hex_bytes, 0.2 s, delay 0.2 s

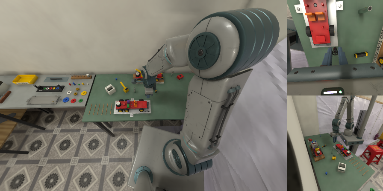R 36 580 379, 1 100 0, -6 0 100, 16. Base. Camera 674, 1 84 54, 100 -1 0

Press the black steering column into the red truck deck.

8A37A885E7F97E680AFFC800800800
